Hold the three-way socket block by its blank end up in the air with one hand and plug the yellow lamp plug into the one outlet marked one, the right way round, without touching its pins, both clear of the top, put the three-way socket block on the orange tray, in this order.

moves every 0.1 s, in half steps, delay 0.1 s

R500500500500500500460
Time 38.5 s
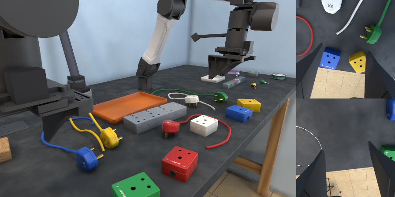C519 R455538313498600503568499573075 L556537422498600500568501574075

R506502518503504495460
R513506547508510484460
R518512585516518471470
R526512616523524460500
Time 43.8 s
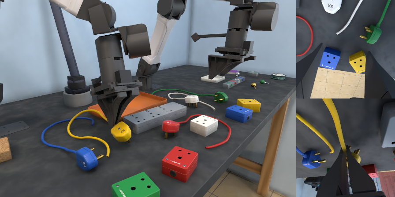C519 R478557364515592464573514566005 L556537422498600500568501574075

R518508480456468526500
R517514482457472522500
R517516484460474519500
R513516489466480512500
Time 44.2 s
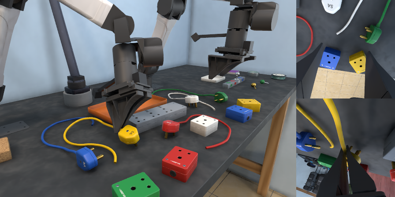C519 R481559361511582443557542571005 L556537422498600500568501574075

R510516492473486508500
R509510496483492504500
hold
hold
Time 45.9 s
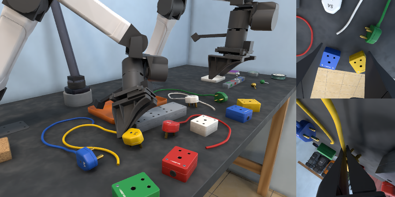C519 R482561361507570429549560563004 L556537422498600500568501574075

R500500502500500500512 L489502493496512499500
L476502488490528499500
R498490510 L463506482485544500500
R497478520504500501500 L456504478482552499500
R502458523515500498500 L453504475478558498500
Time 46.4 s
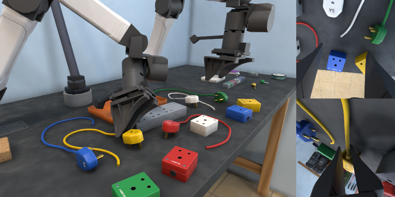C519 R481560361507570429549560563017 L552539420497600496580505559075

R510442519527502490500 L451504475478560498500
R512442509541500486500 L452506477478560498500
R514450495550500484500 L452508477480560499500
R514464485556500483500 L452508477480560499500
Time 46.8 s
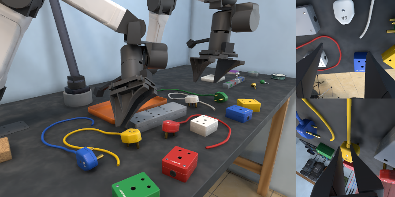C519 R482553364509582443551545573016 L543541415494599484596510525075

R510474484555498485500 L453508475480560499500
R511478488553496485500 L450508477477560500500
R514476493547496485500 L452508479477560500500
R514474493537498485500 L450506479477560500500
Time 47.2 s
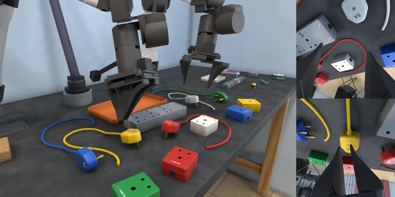C519 R485549362517595474554513583016 L535543411486596476598511486075

R513476491526498488500 L450506479480560499500
R512480493515500489500 L448508478480560499500
L450510479480558499500
L454510480479556501500
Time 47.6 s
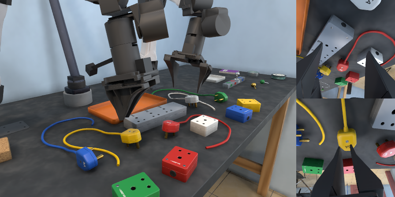C519 R485548361520597490554498584016 L526545408476593472586507449075

R511482497500498492500 L457508483481550501500
L465506485484540500500
L472502489488530499500
L484500492492518500500
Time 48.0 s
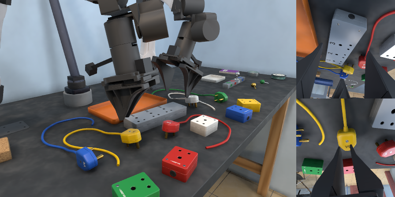C519 R485548361520597490554498584016 L519547405467590472568501426075

L491498496494510500500
hold
hold
R511494499501506494540 L494508499498500500500
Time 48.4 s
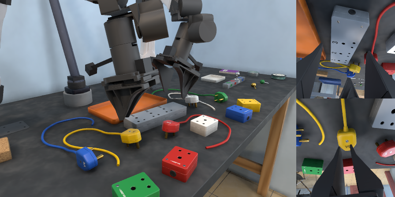C519 R485548361520597490554498584016 L518547404466590472564500423075

R511508497503512497540 L494518499
R511524499504514499539 L494532499500498498500
R507540498503514503500 L495540497
R502552499 L494546499502498499500
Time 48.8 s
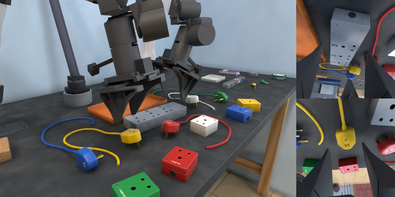C519 R487548360522597489559496581062 L517551404467590471565499424075

R500554498503504505500 L496550501
R499546496 L497550503504498501500
R501540496 L497544503
R501532496501500502500 L497536503
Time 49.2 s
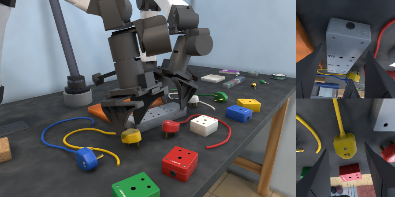C519 R487556360520597490561496579062 L517558404467590471565499424075

R501526496 L500528502
R500520498
R498516500 L497512503
hold
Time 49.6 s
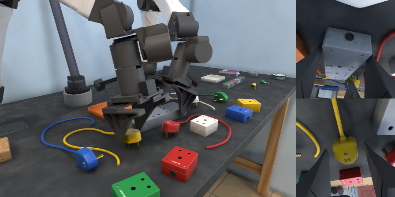C519 R488558359520597490561496579062 L517562403467590471565499424075

hold
R496516499
R496520499501500504500
hold
hold
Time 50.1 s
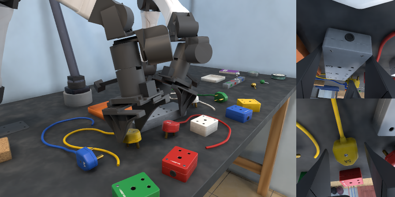C519 R488559359519598490561497579062 L517562403467590471565499424075

hold
R496510499501500502460 L497510503502500500460
R496510499501500502460 L497508503502500500460
R498510500501500502460 L499508504502500500460
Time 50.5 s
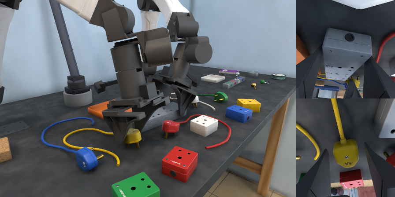C519 R488560359519598490561497579047 L517562403467590471565499424061

R498510500501500502462 L499508504502498500490
R498504500501498502500 L498506501502500500490
R500476502500494500500 L498490500500502500490
R503440503500490500500 L499468496498502500500
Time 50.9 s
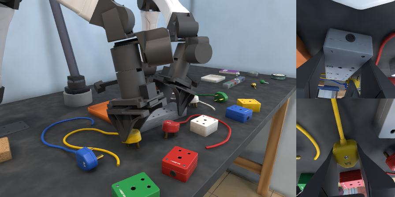C519 R488559360518598490560497580037 L517562404467590471565499424062

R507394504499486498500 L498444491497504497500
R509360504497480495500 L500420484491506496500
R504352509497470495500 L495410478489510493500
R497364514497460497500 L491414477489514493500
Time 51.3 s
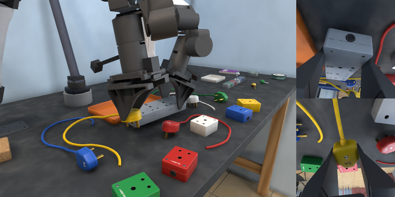C519 R489540360518598491550499587037 L517553404467591473563500423062

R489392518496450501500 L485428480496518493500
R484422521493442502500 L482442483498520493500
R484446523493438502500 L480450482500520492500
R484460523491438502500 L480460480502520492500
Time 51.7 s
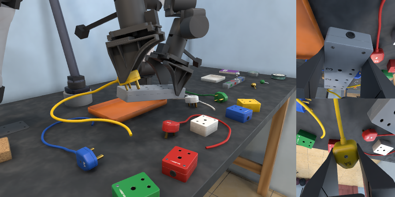C519 R486524363520598493518503598037 L514543402469592478555498416062

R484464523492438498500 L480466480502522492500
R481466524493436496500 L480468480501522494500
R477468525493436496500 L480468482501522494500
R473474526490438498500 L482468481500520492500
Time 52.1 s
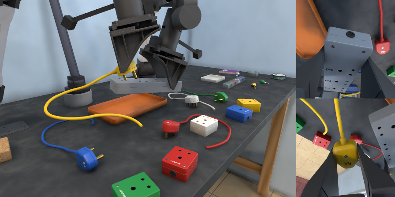C519 R484520367522597496478509597037 L511538400471595485543499410062

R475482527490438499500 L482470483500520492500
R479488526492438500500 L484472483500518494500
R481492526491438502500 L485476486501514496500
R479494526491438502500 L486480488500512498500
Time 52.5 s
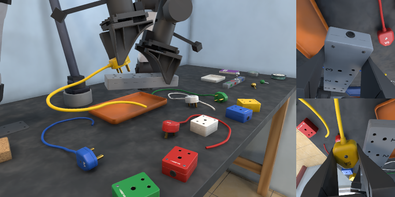C519 R480519371522598499442514580037 L509534398475596489534499406062

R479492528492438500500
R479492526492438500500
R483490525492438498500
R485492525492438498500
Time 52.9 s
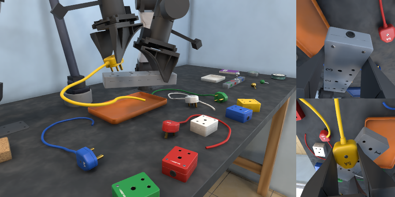C519 R477518376519598502415516551037 L508533398475596491532499405062

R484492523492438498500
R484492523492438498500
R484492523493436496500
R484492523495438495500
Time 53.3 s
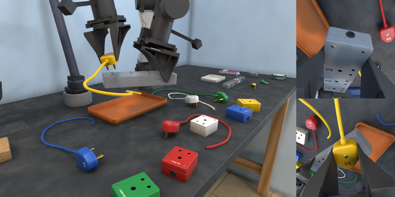C519 R474518380518598504402517513037 L508533398475596491532499405062

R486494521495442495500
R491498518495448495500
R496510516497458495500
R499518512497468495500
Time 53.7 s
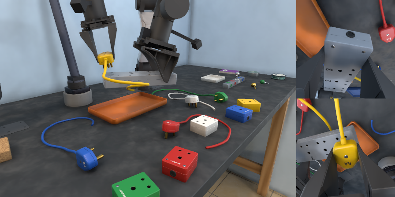C519 R472519383517598506404518480037 L508533398475596491532499405062

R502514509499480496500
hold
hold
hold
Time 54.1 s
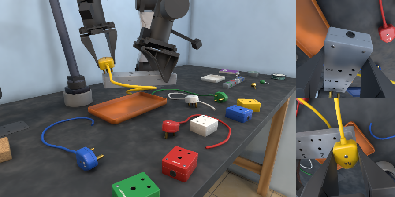C519 R472521383516598507406518472037 L508533398475596491532499405062

R501494502
hold
hold
hold
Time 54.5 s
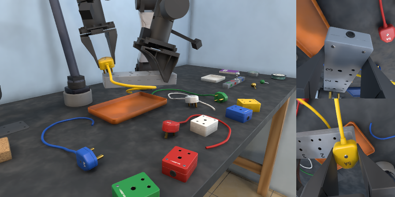C519 R472521383516598507406518472037 L508533398475596491532499405062

R506496501497498497500 L496492493497502497500
R508498500494496500500 L495490495497500495500
R513500497487498501500 L495488495498498491500
R518502494485498502500 L497486495499496489500
R517504496483498502500 L495484495499498489500
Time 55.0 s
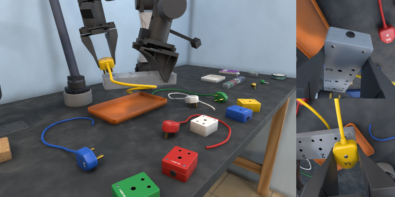C519 R473522383515599502406515471037 L508533398479597492532499405062

R516502496484500504500 L495482495499498489500
R511500499487500503500 L495484495498498491500
R509498498491500502500 L495486495
R506496500494500500500
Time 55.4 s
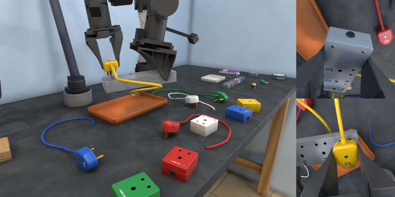C519 R475523383513599494406510469037 L508532398486599493533498406062

hold
hold
R502498499
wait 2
R502504499
R500510498496504501500
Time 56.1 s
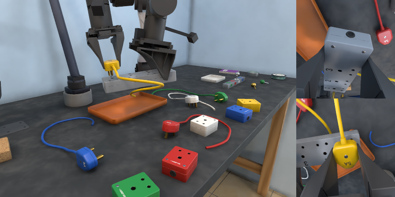C519 R475523383513599493406510469037 L507532398486599493533498406062

R500516498
R500518498496502499500
R502522499498500500500 L494486492496500501500
R502522500500500500500 L489482487493500504500
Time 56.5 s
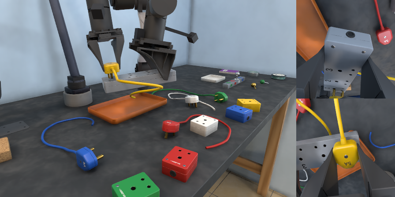C519 R475525383512599492405509470037 L507531398486599493533498406062

R498518501500500502500 L484480483490500508500
R495520503501500504500 L478476480485500509500
R495518503 L477476478485500511500
R495518505501500504500 L477474478484500513500
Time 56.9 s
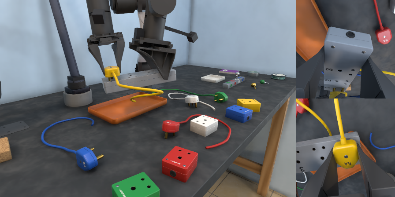C519 R475527383511599492405509470037 L507531398486599492533497406062

R495516505501500504500
R497512503 L479476478
R500504500500500500500 L487482486490500506500
R502496499499500496500 L495490495496500501500
R502494499 L499492496498500501500
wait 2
R502494500499500496538
hold
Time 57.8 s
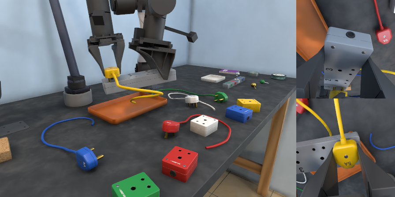C519 R475527383512599492405509470044 L508531398487599492533497406062

hold
R500494498
R500492498501500496500
R498484500511500490500
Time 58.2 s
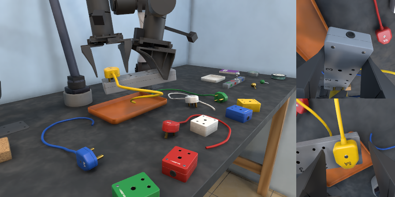C519 R475527382512599492405509470075 L508531398487599492534497406062

R496472499520498485500
R491460496529498474500 L493494494494500509500
R485456492534498465500 L491496496492500516500
R475456492532498457500 L481500495489500528500
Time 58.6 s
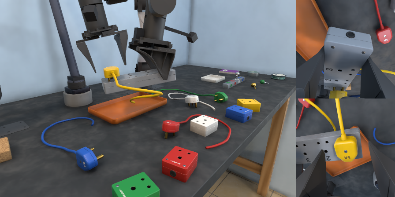C519 R474521382526596508408527472075 L507532398483598492534498406062

R470460495527498451500 L476502496488498538500
R467468494525500451500 L466502495487498544500
R465476493525502453500 L461502492484500546500
R463484493525504453500 L455504491486500546500
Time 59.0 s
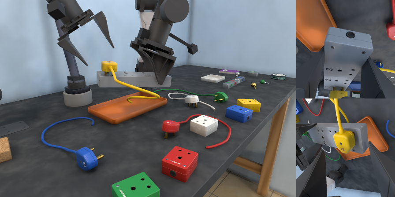C519 R468514380554581524421558480075 L502535398461591489535503406062

R460488494523506452500 L452504488486500548500
R460490494522506454500 L452502488486500546500
R463492493519506459500 L453502488489500543500
R470496496516506469500 L459500492491500535500
